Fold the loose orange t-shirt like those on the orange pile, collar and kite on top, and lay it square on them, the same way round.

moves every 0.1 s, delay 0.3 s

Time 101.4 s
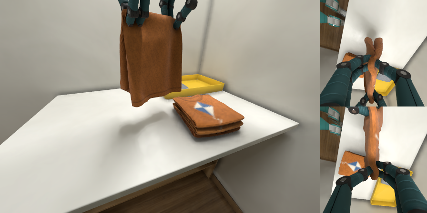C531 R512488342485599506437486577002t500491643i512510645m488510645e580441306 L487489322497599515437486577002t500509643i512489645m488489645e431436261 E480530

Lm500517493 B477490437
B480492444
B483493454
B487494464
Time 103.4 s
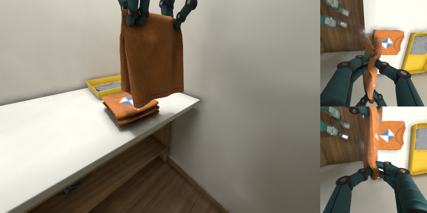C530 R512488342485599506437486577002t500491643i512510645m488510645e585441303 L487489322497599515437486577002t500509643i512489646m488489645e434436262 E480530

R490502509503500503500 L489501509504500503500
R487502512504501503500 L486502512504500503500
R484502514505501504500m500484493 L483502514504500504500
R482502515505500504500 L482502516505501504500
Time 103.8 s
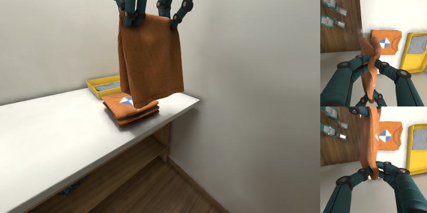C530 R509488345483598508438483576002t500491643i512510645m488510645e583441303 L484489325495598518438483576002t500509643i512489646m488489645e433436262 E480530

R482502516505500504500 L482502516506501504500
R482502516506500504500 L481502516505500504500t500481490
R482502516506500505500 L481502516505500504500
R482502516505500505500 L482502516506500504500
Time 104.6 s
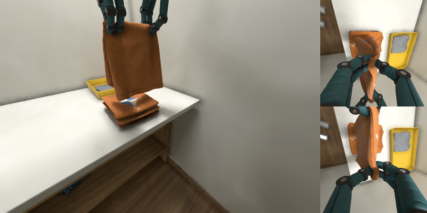C530 R494490358472593522441465573002t500491643i512510645m488510645e574445306 L468491338484593532441465573002t500509643i512490645m488489645e430437262 E480530

R482502516505501505500 L482501516506500504500i500517492
R482503516505501504500 L482503516505500504500
R481503516506500504500 L481503516506500505500
R482502516506500505500 L481502516506500505500
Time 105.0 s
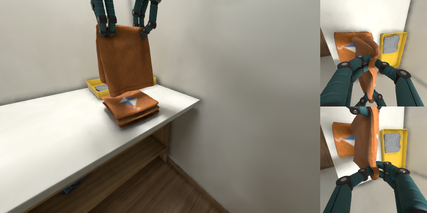C530 R486491365466589530444455570002t500491643i512510645m488510645e568447307 L460492346478589540444455570002t500509643i512490645m488489645e429439262 E480530

R482502516505500505500 L481502516505500504500
R482503516506501504500 L482502516505501504500
R482504516506501504500 L482503517506501505500
R483502516505500504500 L482502516506500504500
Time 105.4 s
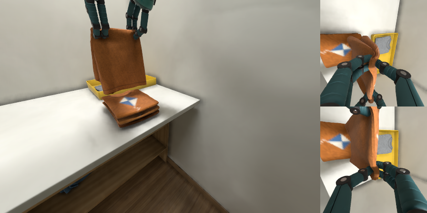C530 R478492373460584537448446566002t500491642i512510645m488510645e562450308 L452493353473584547447446566002t500509643i512490645m488489645e428441262 E480530

R483502515505500504500 L483502515505500504500
R485502512505500504500 L485502513505500504500
R488502510504500503500 L488502510504500503500
R492501508503501503500 L491500507
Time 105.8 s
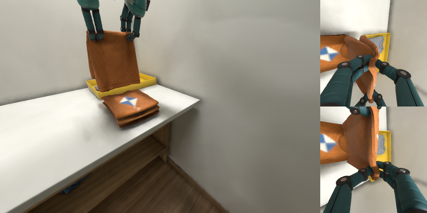C530 R470493380456579543451439562002t500492642i512510645m488510645e554453308 L444494361468578553451438562002t500509643i512490645m488490645e428443263 E480530

R495500505 L494500505502500501500
R498500502
hold
R500500500
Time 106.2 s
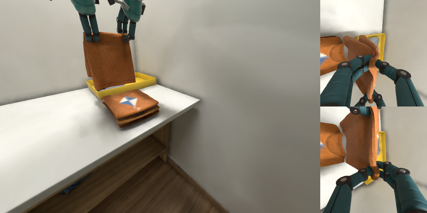C530 R465494384453574548454433559002t500492642i512510645m488510645e549456308 L439494365465575557453434559002t500509643i512490645m488490645e428445264 E480530

hold
hold
hold
R500500500
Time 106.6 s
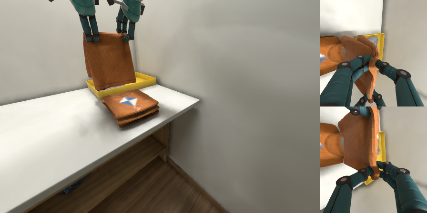C530 R464494384453574548454433559002t500492642i512510645m488510645e548456308 L438494365465574557454433558002t500509643i512490645m488490645e428446264 E480530

hold
hold
hold
hold
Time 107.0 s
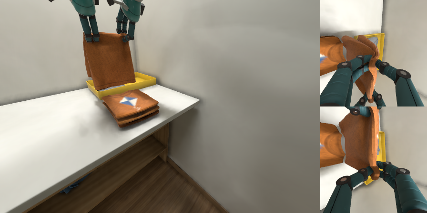C530 R464494384453574548454433559002t500492642i512510645m488510645e548456308 L438494365465574557454433558002t500509643i512490645m488490645e428446264 E480530

hold
hold
hold
hold
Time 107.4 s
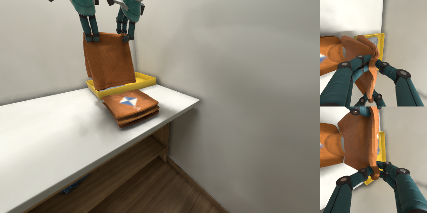C530 R464494384453574548454433559002t500492642i512510645m488510645e548456308 L438494365465574557454433558002t500509643i512490645m488490645e428446264 E480530

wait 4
R499502501 L499502501
R499505502 L498505502
R498508503 L498508503
R498510504 L499510504
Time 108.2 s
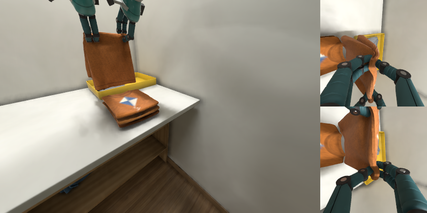C530 R464494384453574548454433559002t500492642i512510645m488510645e548456308 L438494365465574557454433558002t500509643i512490645m488490645e428446264 E480530

R499512503e497503500 L499512504
R499513502 L500513503
R501512501 L501513501
R502512499 L502512498
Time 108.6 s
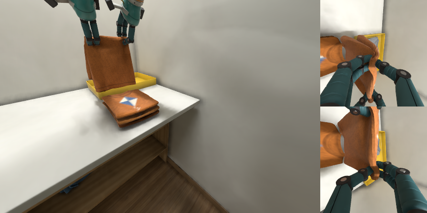C530 R464497386453574548454433559002t500492642i512510645m488510645e546458308 L438497366465574557454433558002t500509643i512490645m488490645e429448264 E480530

R506510495 L505511494
R508508490 L507508490
R510505488 L509505488500500501500
R510504487501500501500 L510503488
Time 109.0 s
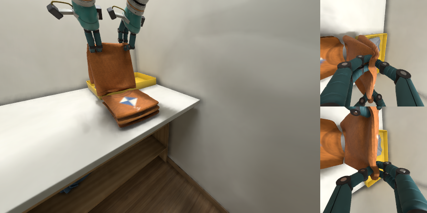C530 R464502386453574548454433559002t500492642i512510645m488510645e547460308 L438503367465574557454433558002t500509643i512490645m488490645e429451265 E480530

R510503487 L510503487
R510503487 L510502487
R510502487 L510502487
R511502487 L510502487501500501500
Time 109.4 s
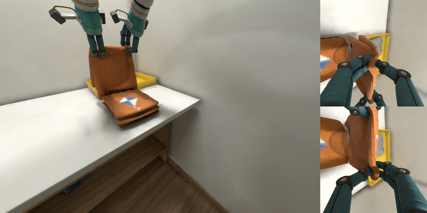C530 R468505381453574548455432558002t500492642i512510645m488510645e556460309 L442506362465574558454433558002t500509643i512490645m488490645e426450264 E480530

R511502488 L510503487
R510502488501499500500e516494499 L510503488e499494498
R509503488 L509504488i500516493e500494498
R509504488501500501500 L509504488
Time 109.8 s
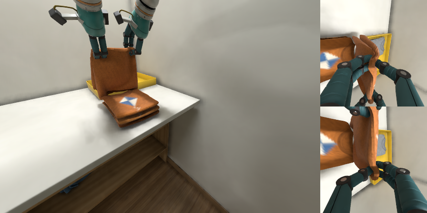C530 R472506375452573548455432558002t500492642i512510645m488510645e565459310 L446507356464573558455432558002t500509643i512490645m488490645e424448263 E480530

R510506488 L509506488501500501500
R510507488 L509508488
R509507489501500501500 L509507489
R509508489 L509507489501500501500
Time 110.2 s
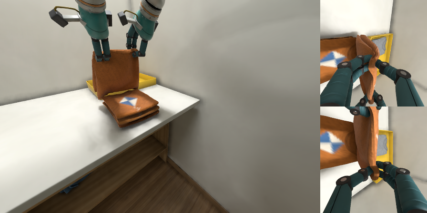C530 R476508370452572549455431557002t500492642i512510645m488510645e571457309 L451508351464573559455432557002t500509643i512490645m488490645e424446262 E480530

R509509489 L509509489
R509508490501500501500 L509510489
R508509490 L508509490501500501500
R508509490 L508509490
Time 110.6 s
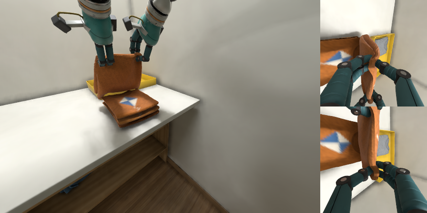C530 R480511365451571550456430556002t500492642i512510645m488510645e578458308 L454511347463572559456430556002t500509644i512490645m488490645e424446262 E480530

R508509490501500500500 L508510490
R508511490501500501500 L508511490501500501500
R507511491 L508511490
R507512491501500501500 L507512491t500480489
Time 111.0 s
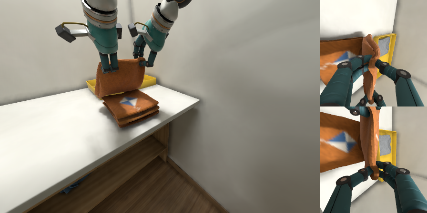C530 R484515360450570551457429556002t500492642i512510645m488510645e583460307 L458516341462570561457429555002t500509644i512490645m488490645e425447263 E480530

R507512491 L506513492501500500500
R507513492 L506513492501500501500
R506512493501500500500 L506512492
R506513493501500501500 L506513493501500501500e506504503
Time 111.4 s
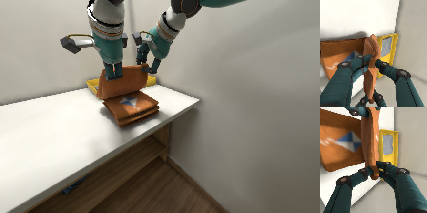C530 R487520356449569552458428554002t500492642i512510645m488510645e587463306 L462520337462569561457428555002t500509644i512490645m488490645e426450264 E480530

R506513493e506506498 L505513493
R506514493e505506498 L505514493
R505513494e504508498 L505513494
R504514495501500501500e504510498 L504514495500500501500
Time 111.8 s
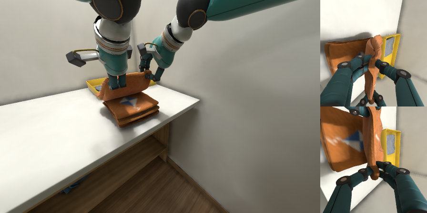C530 R490525353449568553458427554002t500492642i512510645m488510645e590467305 L464526334461568562458427554002t500509644i512490645m488490645e428452265 E480530

R503511496 L503512496501500501500
R503510497 L503510496
R502507498 L502507497
R501505498 L501505499
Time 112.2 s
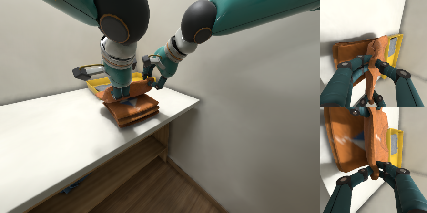C530 R492531350448567553459426553002t500492642i512510645m488510645e592470305 L466532331461567563458426553002t500509644i512490645m488490645e430456266 E480530

hold
hold
hold
hold
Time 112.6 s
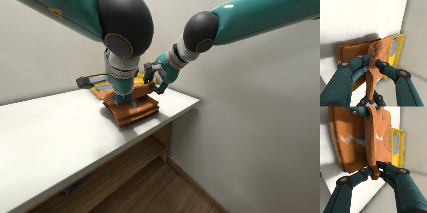C530 R493535349448567553459426553002t500492642i512510645m488510645e593473304 L467535330460567563459426553002t500509644i512490645m488490645e431458267 E480530

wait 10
R501501500 L500501499
R501503499 L501503498
R502505498 L502505498
R502506497501500501500 L502507498501500501500
R503508497 L502509497
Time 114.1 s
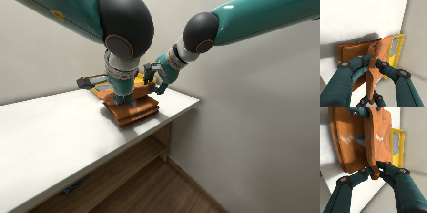C530 R493535349448567553459426553002t500492642i512510645m488510645e593473304 L467536330461567563459426553002t500509644i512490645m488490645e431458267 E480530

R503511497501500501500 L502510497501500501500
R502511498 L502511497501500501500
R502511498501500501500 L502511498
R501509498 L501509498501500501500
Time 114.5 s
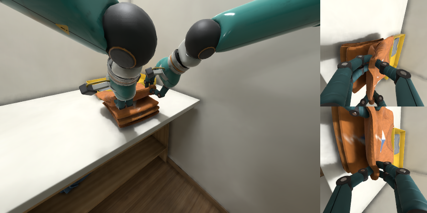C530 R494538348447566554459425552002t500492642i512510645m488510645e594475304 L468539329460566564459425552002t500509644i512490645m488490645e432460267 E480530

R501508498501500500500 L500508499
R501506499 L500506499
R500504500 L500504499
hold
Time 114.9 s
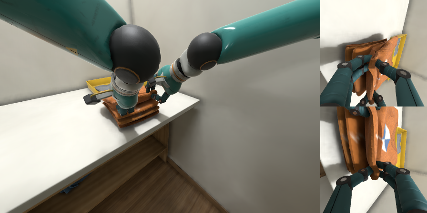C530 R495542347447565555460424551002t500492642i512510645m488510645e595480303 L469543328459565564460424551002t500509644i512490645m488490645e434464268 E480530

R500501500
hold
L500501501501500500500
hold
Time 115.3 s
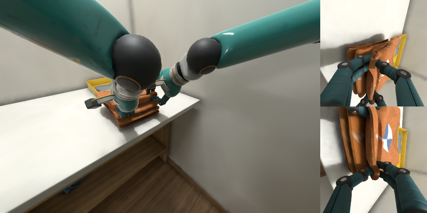C530 R495544347447564555460424551002t500492642i512510645m488510645e595481302 L469545327459564565460424551002t500510644i512491645m488490645e434465268 E480530

hold
hold
hold
hold
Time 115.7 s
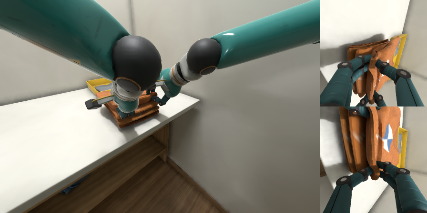C530 R495544346447564555460424551002t500492642i512510645m488510645e595481302 L469545327459564565460423551002t500510644i512491645m488490645e434465268 E480530

R501500499 L500500499
R501500498 L501500497
R502500497 L502500497
R503500496 L502500497
R503500496 L503500496
R503500496 L503500496
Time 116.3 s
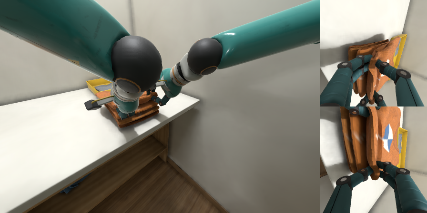C530 R495544346447564555460424551002t500492642i512510645m488511645e595481302 L469545326459564565460423550002t500510644i512491645m488490645e434465268 E480530

R503500497 L502500497
L502500498
R501500500
hold
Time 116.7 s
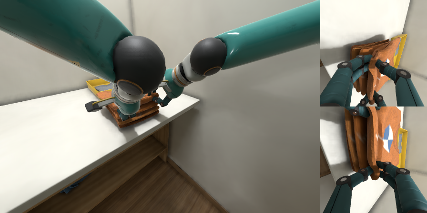C530 R496544344447564555460424551002t500492642i512510646m488511645e597481302 L471545325459564565460423550002t500510644i512491645m488490645e435465268 E480530

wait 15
R500499499t500515492i500484493m500486493 L500499500t500482491i500514494m500515494
R500498499t500505498i500493497m500494497 L500498500t500492496i500505497m500506497
R500498500t500493502i500505500m500505500 L500498500t500506501i500494501m500495501
R500498500t500490503i500507501m500507501 L500498500t500508501i500493501m500494501
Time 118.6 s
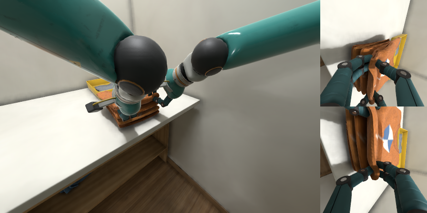C530 R497544344447564555460424551002t500492642i512510646m488511645e597481301 L471545325459564565460423550002t500510644i512491645m488490645e435466268 E480530

R500498500t500485503i500512501m500512502 L500498500t500514502i500487502m500488501
R500497500t500490502i500507501m500507501 L500497499t500509501i500493501m500493500
Rt500491500i500509500m500508500 Lt500509500i500491500m500491500
R501498499t500496500i500503500m500503500 L501498499t500503500i500496500m500496500
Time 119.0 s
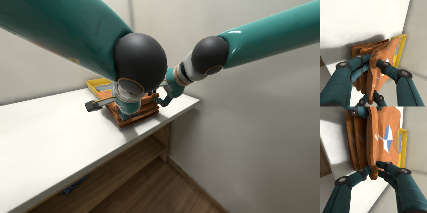C530 R497543344447564555460424551011t500486644i512514646m488514645e597481301 L471544325459564565460423550011t500514644i512486646m488486646e435465268 E480530

R503497496t500494500i500505500m500506500 L503497497499500499500t500505500i500494500m500494500
R505495493499500499500i500504500e504491500 L505495494498500499500t500504500i500495500
R507495491497500498500t500496500i500505500m500505500 L507494491497500498500t500505500i500495500m500495500e502492500
R508493490496500497500t500497500i500504500m500504500 L508493489496500497500t500504500i500496500m500496500
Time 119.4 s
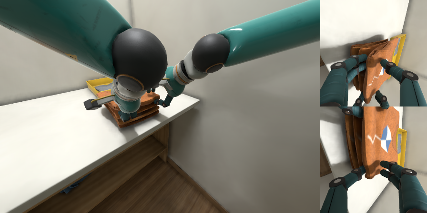C530 R497542344447564555460424551032t500475645i512524647m488523646e598480301 L471543324459564565460423550031t500525645i512477646m488476646e435464268 E480530

R509490489495500496500t500497500i500504500m500504500 L509490489495500496500t500503500i500496500m500496500
R509489488493500495500t500497500i500504500m500504500 L508489489493500495500t500504500i500496500m500496500
R507483491491500493500t500497500i500504500m500504500 L506483490491500493500
R506477493489500491500t500497500i500504500m500504500 L504478491490500492500t500504500i500496500m500496500
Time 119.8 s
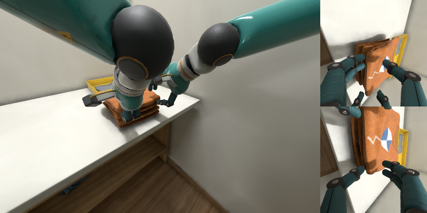C530 R500540340449567553458426553041t500470646i512528647m488528647e600476301 L474540321461568563458427553041t500530645i512471647m488471646e435461268 E480530

R503471495488500490500t500496500i500504500m500504500 L502471493489500491500t500504500i500496500m500496500
R502467498488500490500t500496500 L499467495488500490500t500504500i500496500m500496500
R499464500487500490500t500495500i500504500m500504500 L496464498487500490500t500504500i500496500m500496500
R497464502487500490500i500504500m500504500 L495464501487500490500t500504500i500496500m500496500
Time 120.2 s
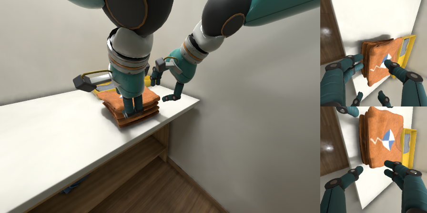C530 R503533336456578544452438562049t500467646i512532647m488533647e600465301 L477533316468578553452438562049t500534645i512468647m488468646e430456266 E480530

R496467504488499491500t500495500i500505500m500505500e480478504 L494466503489500491500t500504500i500495500m500495500
R496470504490500492500 L493470503490500493500t500504500
R496476504492500494500t500495500i500505500m500505500 L494477502492500494500t500505500i500495500m500495500
R497484503494500496500 L495484502494500495500
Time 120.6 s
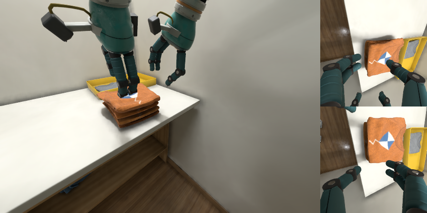C530 R504518335468591528444458572058t500462646i512537647m488537647e594453303 L476518315481591537444459572058t500538645i512463646m488463646e421448262 E480530

R498493502497500497500 L497492501t500502500
hold
R500500500500500500500
hold
